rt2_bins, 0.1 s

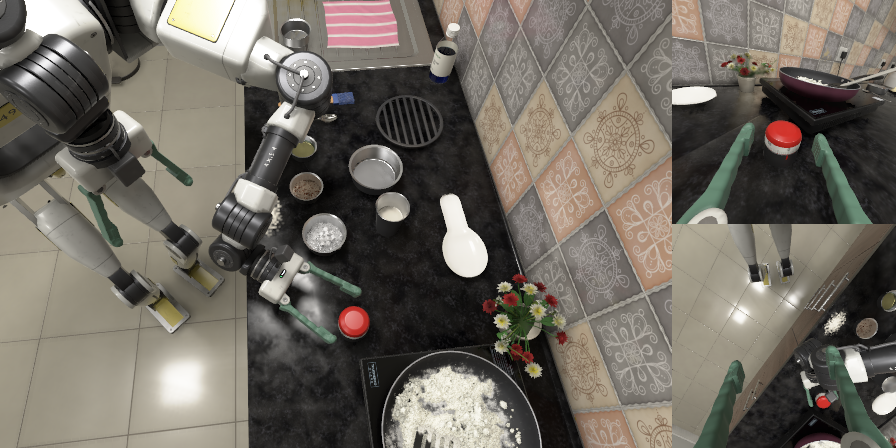R 432 36 1198, 0 0 -100, 0 100 0, 124. L 739 145 959, 95 17 -25, 18 -98 0, 90. Camera 848 -36 1761, -27 37 -89, 78 62 2

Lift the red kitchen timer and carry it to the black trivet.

0 128 128 128 128 128 128 0 134 129 121 128 128 128 70
